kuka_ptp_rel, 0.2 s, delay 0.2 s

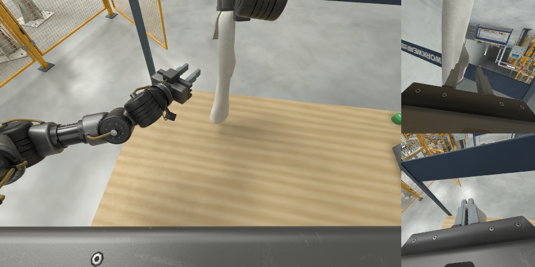R joints 116 16 -108 105 -64 -43 -10, 686 -86 574, 90 9 -42, 10 -100 0, 3. L joints 52 32 -82 114 24 -42 48, 608 29 406, 83 -55 -12, 55 84 0, 35. Torso joints 939. Base. Head 0 58. Camera 119 0 820, 53 0 -85, 0 -100 0

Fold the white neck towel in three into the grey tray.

R: PTP_REL {A1 0.02, A2 -0.05, A3 0.01, A4 -0.03, A5 -0.04, A6 0.02, A7 0.03}
R: GRIP(1.6)
L: PTP_REL {A1 1.57, A2 -1.90, A3 0.86, A4 -2.84, A5 -1.01, A6 1.01, A7 1.33}
L: GRIP(30.8)
